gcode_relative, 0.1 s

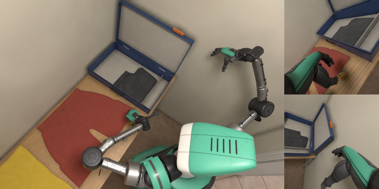R 459 -381 493, 0 0 -100, 100 0 0, 96, tips 15 -12 123, 21 106 124, 4 106 125, -13 107 122, -28 104 102. L 414 138 125, 0 -1 -100, -98 -21 0, 42, tips 15 -18 124, 24 -75 125, 6 -75 125, -10 -40 66, -21 -39 60. Base. Camera 110 378 1265, 35 -28 -89, -39 -91 14

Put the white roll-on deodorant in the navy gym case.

T2 G91 G1 X-1.2 Y1.2 Z-7.5
